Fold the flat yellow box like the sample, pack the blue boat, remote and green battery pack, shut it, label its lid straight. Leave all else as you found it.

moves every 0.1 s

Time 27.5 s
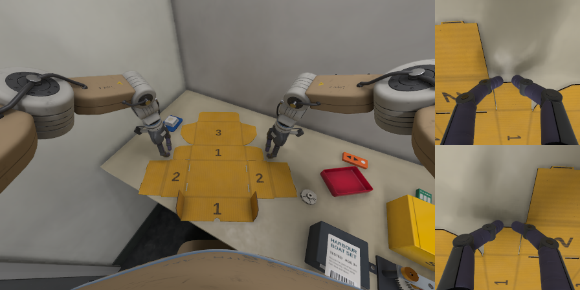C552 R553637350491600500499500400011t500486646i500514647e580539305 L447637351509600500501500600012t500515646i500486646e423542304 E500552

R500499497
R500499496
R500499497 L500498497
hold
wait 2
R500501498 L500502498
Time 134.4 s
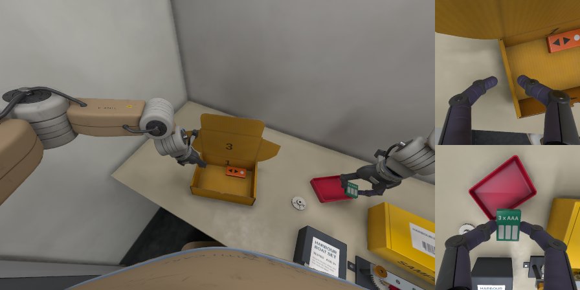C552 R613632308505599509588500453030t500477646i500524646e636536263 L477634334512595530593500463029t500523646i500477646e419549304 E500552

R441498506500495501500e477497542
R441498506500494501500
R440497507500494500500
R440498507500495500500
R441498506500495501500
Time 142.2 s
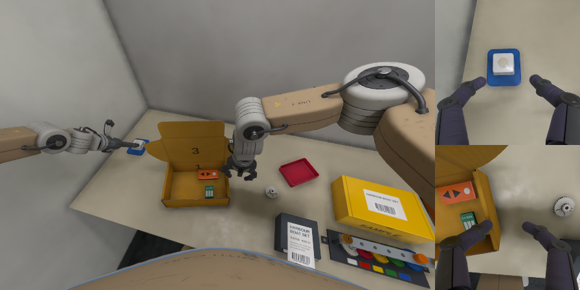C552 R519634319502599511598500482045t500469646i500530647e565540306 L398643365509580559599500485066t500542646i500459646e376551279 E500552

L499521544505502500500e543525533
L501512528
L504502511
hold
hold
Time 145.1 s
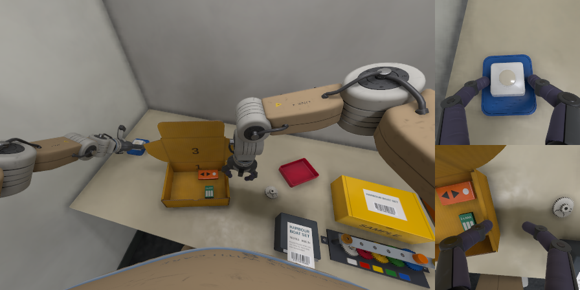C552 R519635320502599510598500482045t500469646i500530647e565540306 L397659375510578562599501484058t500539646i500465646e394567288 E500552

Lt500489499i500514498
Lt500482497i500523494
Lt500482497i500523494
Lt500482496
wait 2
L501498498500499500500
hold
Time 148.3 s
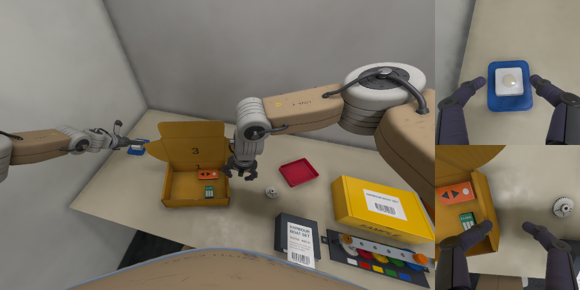C552 R520635320502599511598500482045t500469646i500530647e565540306 L398654375510578562599500485067t500542646i500458647e389559288 E500552

L503523498
L501513498
hold
L501499498
hold
Lt500495500i500505500
hold
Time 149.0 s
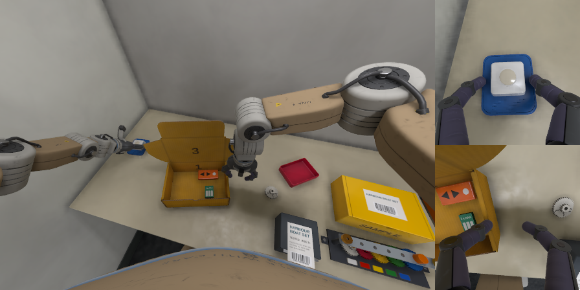C552 R519635320502599511598500482045t500469646i500530647e565540306 L398659375509578562599500486065t500541646i500459647e394566288 E500552

Lt500495500i500505500
Li500506499
Lt500490498i500516497
Lt500483497i500526495
Lt500482496i500527494
hold
hold
Lt500482497
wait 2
Lt500484497i500525495
L501496498t500492499i500514498
Lt500501500i500502500
L501495498t500504500i500498500
Li500497500
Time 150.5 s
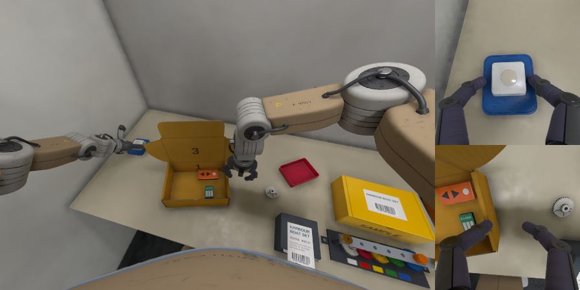C552 R519635320502599510598500482045t500469646i500530647e565540306 L398659375509578562599500486065t500541646i500460647e394565288 E500552

hold
hold
Lt500495500i500505500
Li500505500
Lt500495500
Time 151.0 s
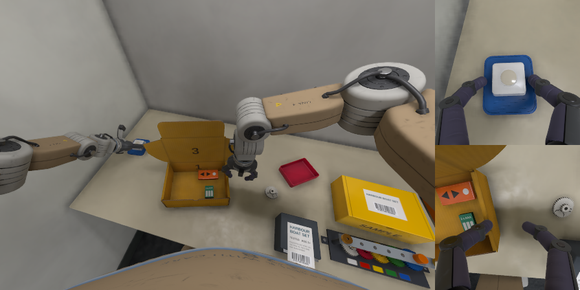C552 R519635320502599510598500482045t500469646i500530647e565540306 L398658375509578562599500486062t500539646i500461647e394565288 E500552

Lt500495500i500505500
Lt500495500i500505500
Lt500495500i500505500
Lt500495500i500505500
Lt500495500i500505500
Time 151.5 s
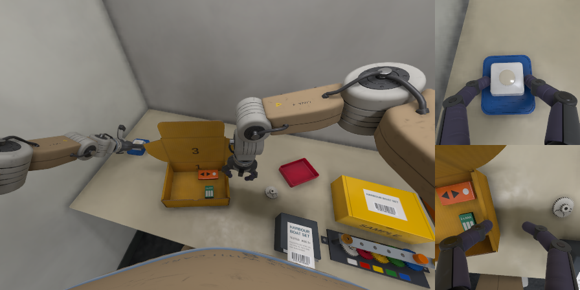C552 R519635320502599510598500482045t500469646i500530647e565540306 L398658374509578562599500486049t500532646i500467647e394565288 E500552

Lt500495500i500506500
Lt500497499i500506498
Lt500491498i500516496
Lt500484496i500524493
Lt500483495i500525493
Lt500482495i500525493
Li500526492
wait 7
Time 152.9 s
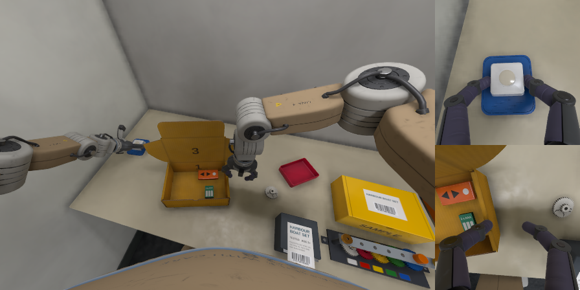C552 R519635320502599510598500482045t500469646i500530647e565540306 L398658374509578562599500486045t500530646i500469646e394565288 E500552

R499489502504495502500t500497500i500503500 L502476495
R498479507508489504500 L503456488500499500500
R498473509510486505500i500502500 L506453472499498500500
R498474508510486504500 L511465456498498500500
R497473509510486505500 L514472447498498500500
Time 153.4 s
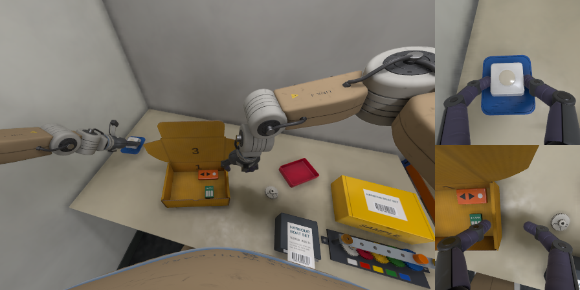C552 R518626323493597522600507499050t500466646i500533646e571534306 L400643365507578562599500488045t500530646i500469646e379550282 E500552

R497474509509486505500 L514475446498498500500
R497474510509486505500 L514476445498498500500
R498474510510486505500 L514476446498498500500
R497474510510486505500 L517478447498498500500
R497474510510486505500 L521480449498497500500
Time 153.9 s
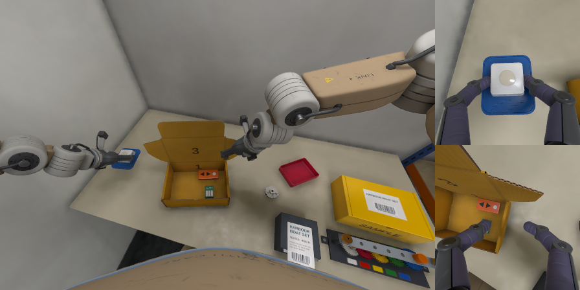C552 R516613329478591534596514525050t500466646i500533646e580527305 L407632338505580560600500492045t500530646i500469646e367543267 E500552

R497474510510486505500 L531483453498497500500e500492501
R499476509509487504500 L541488460497497500500e513495524
R500485505505492503500 L550494468497497500500e531497550
R500494502502497501500 L553498475497497500500
L555498482
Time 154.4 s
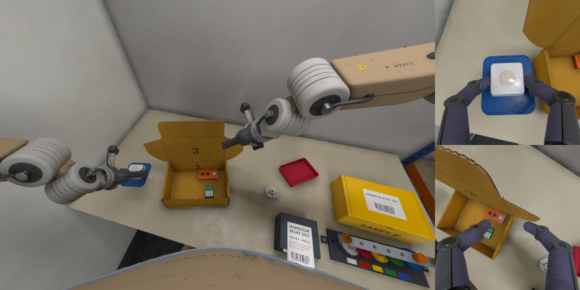C552 R514604334466585540589515543050t500466646i500533646e588524303 L428628319502583556600499497045t500530646i500469646e377541282 E500552

L555497488498498501500
L559496493499497501500e617485556
L559495497499496501500e613476532
R501498498 L560498500499496501500e601474513
L555505501498497501500e575484500
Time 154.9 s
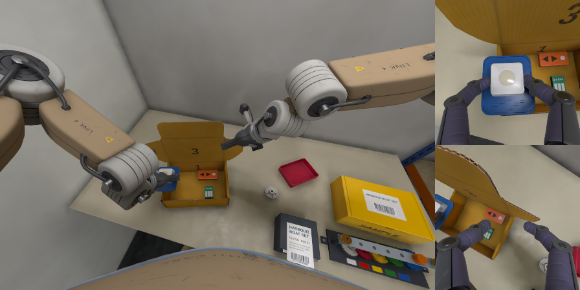C552 R513604333467585540589515543050t500466646i500533646e587524303 L456628316499584554600500502045t500530646i500469646e429533305 E500552

L541520501
L522541499499499500500
L506552499e494553499
L500553499e479559496
L498541498e476549494
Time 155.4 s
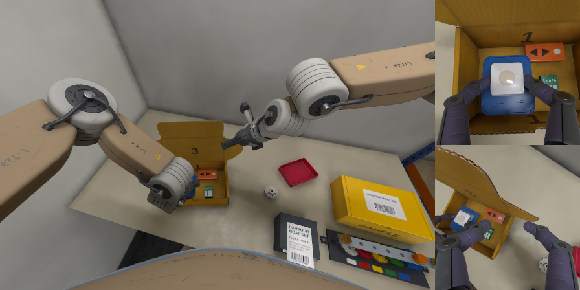C552 R513604334467585540589515543050t500466646i500533646e587524303 L468647318497585553600500504045t500530646i500469646e439550304 E500552

L497526498e479533494
L498515498e482521495
L498513498e484518495
L499508498e489511497
L499503499
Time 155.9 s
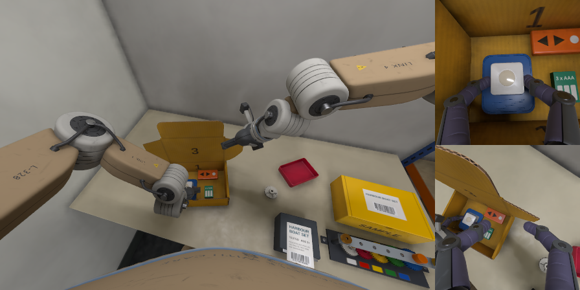C552 R514604333467585540589515543050t500466646i500533646e587524303 L467658317498585553600500504045t500530646i500469646e432562301 E500552

hold
hold
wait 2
R499499498
R498499498 L499499498
hold
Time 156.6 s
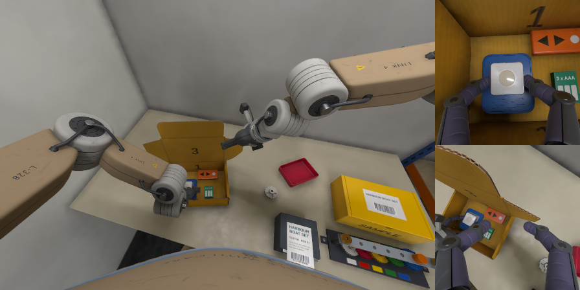C552 R513604333467585540589515543050t500466646i500533646e587524303 L467658317498585553600500504045t500530646i500469646e431562301 E500552

hold
L499499499
hold
R500499502500498501500 Lt500490498i500514497
R500500511500495502500 Lt500499500i500501500
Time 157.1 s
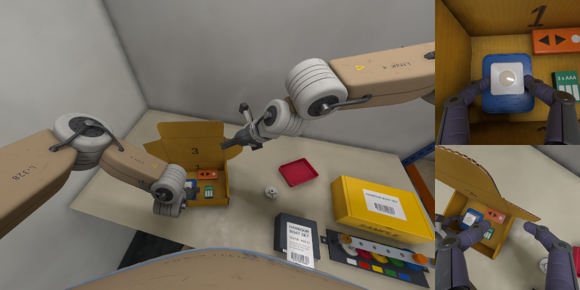C552 R513604334466585540589515544050t500466646i500533646e587525303 L467658317498585553600500504045t500531646i500469646e431562301 E500552

R500500519499493502500 Lt500502500i500498500
R501500523500492502500 Lt500504500i500496500
R501500518500494502500 L500489499t500505500i500496500
R501500509 L500469499t500505500i500496500
L501452499t500503500i500498500e504469510
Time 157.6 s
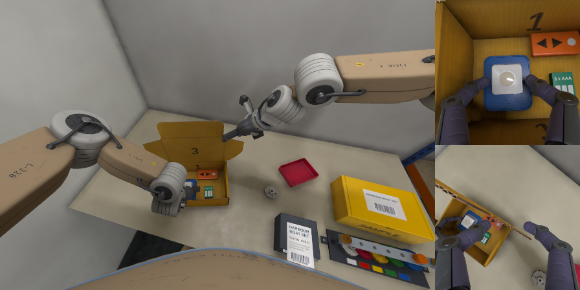C552 R513605343460584535583518553050t500466646i500533646e591528302 L467653317498585553600500503056t500536646i500464647e430560301 E500552

L500446499t500501500e514452512
L495446502500502500500t500497500i500505500e509437511
L485450506499506499500t500486498i500520496e477441507
R499498499 L476453511498510497500t500495499i500508499e438451497
L470458514498514495500t500501500i500497500e410465486
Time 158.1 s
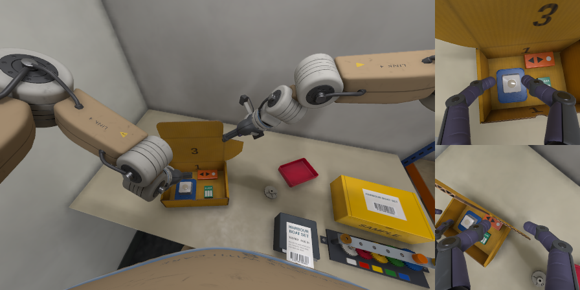C552 R513605343459584535583518553050t500466646i500533646e590528303 L462628320504585552600497496036t500528645i500476645e423534305 E500552

L467459517498516494500i500491502
L467459517498516494500t500503501
L469459518498517494500
L472462520498517494500
L477470526499516494500
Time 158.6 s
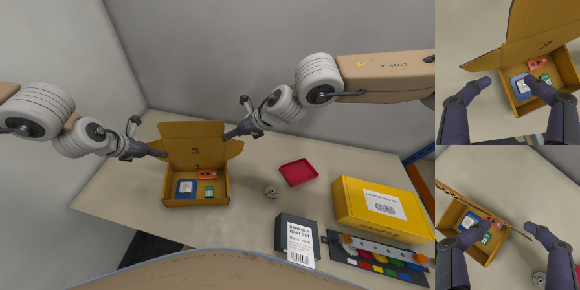C552 R513604343460584535583518553050t500466646i500533646e592528303 L447608329527586544594487468050t500534646i500467647e381524284 E500552

L485485532499515495500
R501502499499502501500 L494500529499509496500
R500509499497506501500 L500510517497499497500
R500514499496510502500 L503514503496491497500
R499516498496512502500 L503516498496488498500
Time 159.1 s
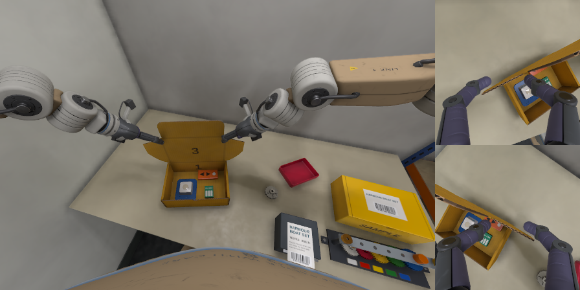C552 R513608343461585535587521545050t500466646i500533646e590530303 L443608340536585538590479462050t500534646i500467647e377527281 E500552

R499513498496511502500 L502513497497489498500
hold
L501501499
hold
R501499499
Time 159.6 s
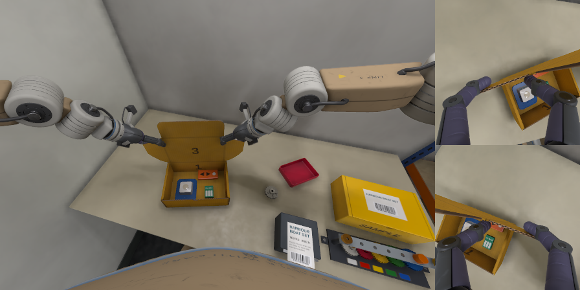C552 R513612343463586536590524536050t500466646i500533646e588533304 L443612340534585540593476472050t500534646i500467647e378530283 E500552

hold
L502498499
Le505495504
L502498499
hold
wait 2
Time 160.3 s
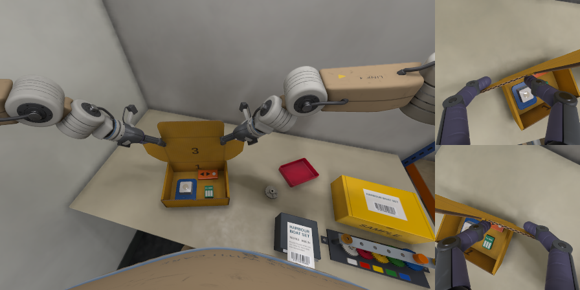C552 R513612343463586536590524536050t500466646i500533646e588533304 L444612340534585540593476472050t500534646i500467647e379528283 E500552

R500498495498507502500 L502498495497493498500
R500498492495513504500 L502498491494487496500
R499498491493517506500 L503498490493483495500
R499499493493517506500 L503498493494483494500
R498499494494516506500 L504498494494484493500
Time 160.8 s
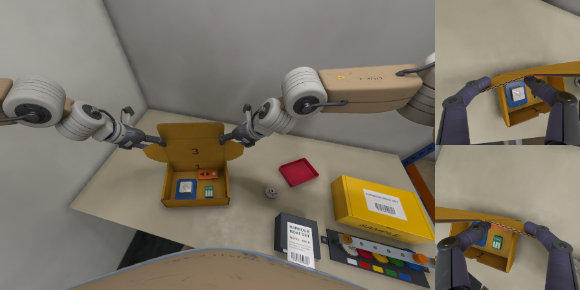C552 R512611340465586536594532515050t500466646i500533646e587534304 L444611337532586539595468493051t500534646i500466647e379528283 E500552

R498499494494516507500 L504499494495483492500i500501500
R498498494495517508500 L504499494496483492500
R498498494496517509500e501502500 L504498494497483492500
R498497494497517509500e501503500 L504497494498483491500
R498497494498517509500 L504496494499483491500i500502500
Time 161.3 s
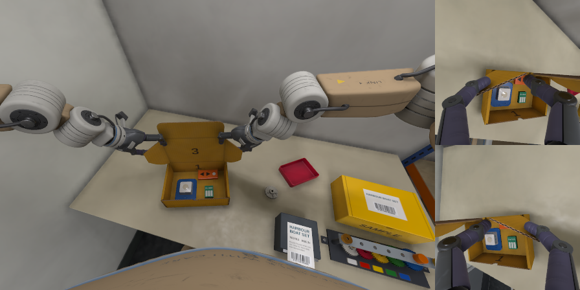C552 R511611338464585539588544485050t500467646i500534647e588535304 L446611335532584543587455523050t500533646i500466647e378530282 E500552

R498497494498517509500 L504496494499484491500
R498497494498516510500t500499501 L504496495498484490500t500501500i500502499
R497497494497516511500i500499500 L505496495497484489500
R496497494496515511500 L507497495497485489500i500502499
R494497494496515512500t500498500 L509497495497485488500t500502500
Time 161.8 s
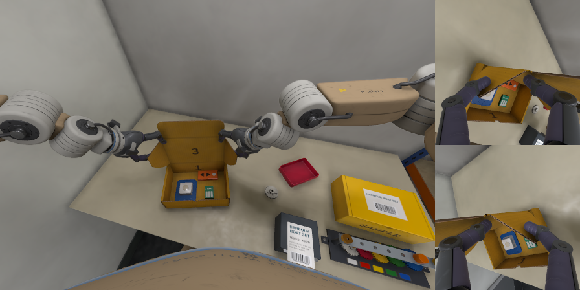C552 R509610336462580546572557460049t500468646i500533647e589539304 L448610333534580549568443547050t500532646i500466646e376533280 E500552

R494497495497513512500i500499500 L509497495498487487500i500503500
R497496495501509515500t500497500 L506496495502491485500
R501495495506505517500i500498500 L501495495507495484500
R504495495509503518500 L498495495511497483500
R506496495509503518500t500501500 L496495495511497483500t500499500
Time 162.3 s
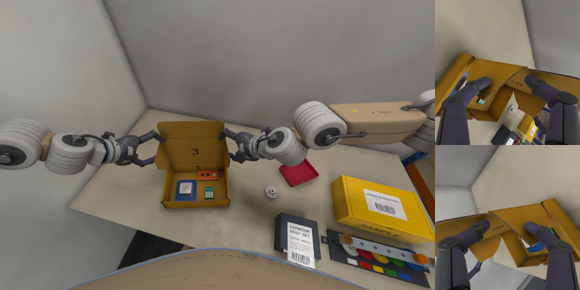C552 R507608334449567554548574454053t500465646i500535647e599549299 L450608331546567559543426551052t500534646i500466647e368541270 E500552

R507497498505507516500t500501500i500496500 L495496498506493485500i500504499
R507497500499510514500 L496496500500490486500
R505498502494512514500 L497497502495488486500
R504499502491512513500i500496499 L497499502492488487500i500504500
R503499502488512510500i500496499 L498500502489488489500e503496506
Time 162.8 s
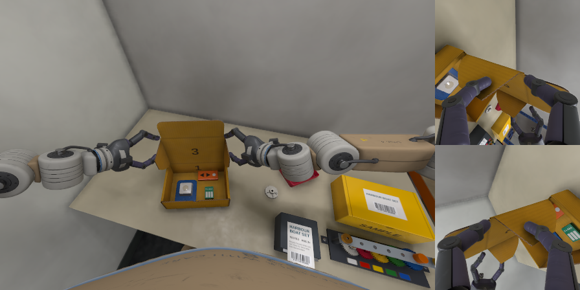C552 R510608335445556562520581445051t500466646i500534647e608559292 L447607332550556567515419557050t500533646i500467646e364546262 E500552

R502499502486511507500 L499500502487489492500
R500500504484508504500 L501500504484492495500
R500502505481506501500 L501501505481494498500i500502500
R500502505480505499500e481476517 L501502505480495499500i500501500
R500503504479504498500i500499500 L501503505480496501500
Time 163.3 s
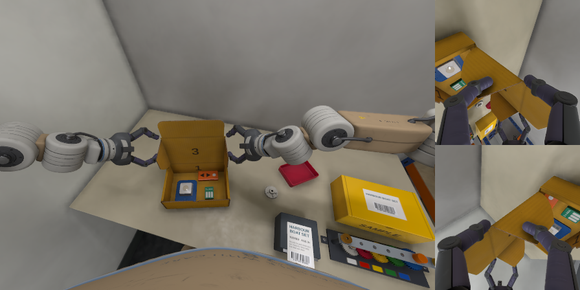C552 R511609337449569551506562422048t500466646i500531646e602552298 L446609334546569556499438578047t500533646i500470646e367540269 E500552

R498503504482500495500 L504503504481500504500i500499500
R494503503483496493500i500501500 L508503503483504506500
R491504502485492491500i500502501 L510503503485508508500i500497501
R490504501487489491500 L511504502487511508500
R493502500492492494500i500503501 L508501501492508506500i500497501
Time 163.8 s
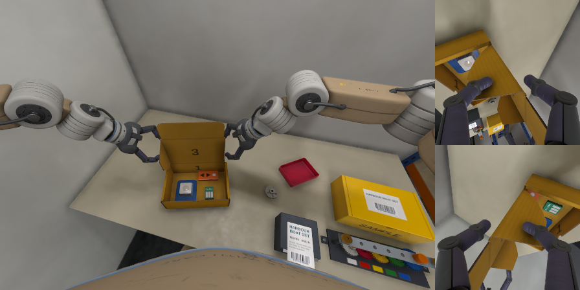C552 R507612338456586526520537409049t500466646i500531646e589544303 L449612335542585530511462592048t500533646i500468647e378534283 E500552

L504500499
L502498498499500501500i500498500
Ri500501500
hold
hold
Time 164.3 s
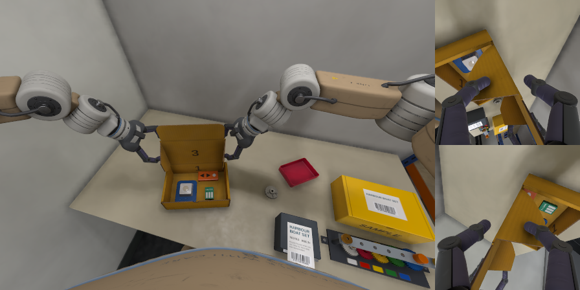C552 R507612338457588522523534409051t500466646i500534647e587543304 L450612335541587526514466593051t500533646i500465647e380533285 E500552

R500501491506495501500 L503501492506506500500i500501500e495501496
R500503484511489502500 L504504484512511500500i500502500e488506489
R499506480514486502500 L504505480514513499500e485510486
R499507481514486502500 L504507480513513499500
R499507482513486502500i500499500 L504507483513514499500i500501500
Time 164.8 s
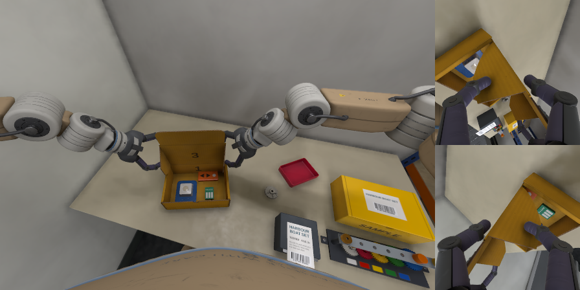C552 R506615332451582529537550421051t500466646i500534647e593547302 L451615329547582533529451582050t500533646i500467647e375536279 E500552

R499508483512486501500 L504508484512515500500
R499510483512485501500 L504509484512515499500
R499510483512485502500 L504510484512514498500
R500511483512486505500t500501500 L503512482513514497500
R501512483512487506500t500502500 L502512482513514496500
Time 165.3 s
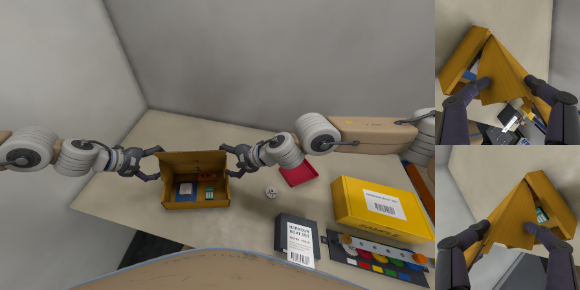C552 R505620324440574531552566445052t500465646i500534647e602556297 L453620321557574537546434559051t500534646i500467647e369543271 E500552

R502514483513487506500 L501513483514513496500
R502514485513487505500t500502499 L501513485514512496500
R502508490509492503500i500498499 L501508491509508498500
Ri500497499 L500503496i500502499
hold
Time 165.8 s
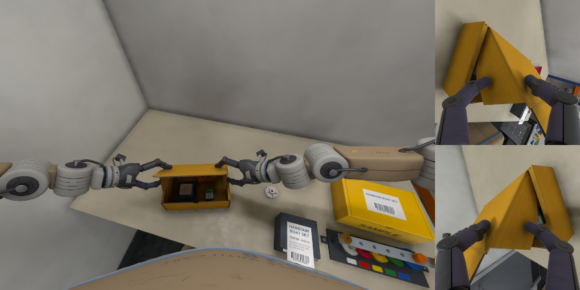C552 R505625318430564532555576466052t500466646i500534646e609564290 L453625316566564538552424539051t500534646i500466647e366549265 E500552

Rt500504499i500494499 L501499499
Rt500506499i500491499 Li500503500
R503498500 L500499499t500497500i500504500
R509495502 L497499499t500494499i500509499
R513492504501499500500t500503500i500497500 L495499499
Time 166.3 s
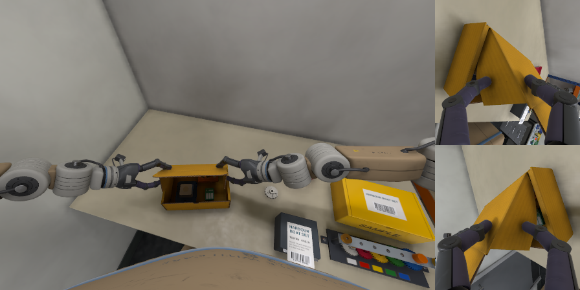C552 R507624319430564532555576466043t500469645i500529646e610563289 L453625316566564538551424539049t500534646i500468646e366549264 E500552

R513492507503498500500t500498500i500502500 Lt500493499i500508499
R510495509505495500500t500492500i500508500 Lt500493499i500507499
R505501511509490499500t500482501i500519501 Li500503500
R500505513512486499500i500517501 Lt500496499i500501500
R497507513513485499500 Lt500497500i500500501
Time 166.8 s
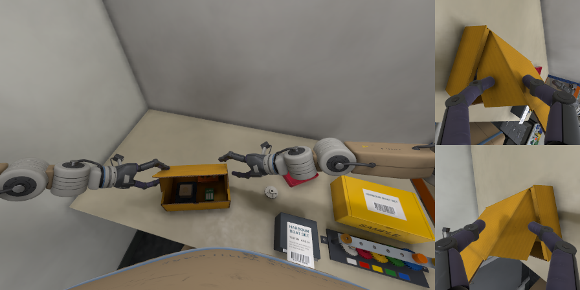C552 R510624324427561530559579483071t500455646i500543647e612562288 L452625316566564538551424539042t500531646i500473646e365549264 E500552

R497506513513486499500 Lt500498500i500499500
R497507513513485499500i500502500
R496507513514485499500t500499500 Lt500499500i500499500
R497507513514485499500
R497506513514485499500 Li500499501
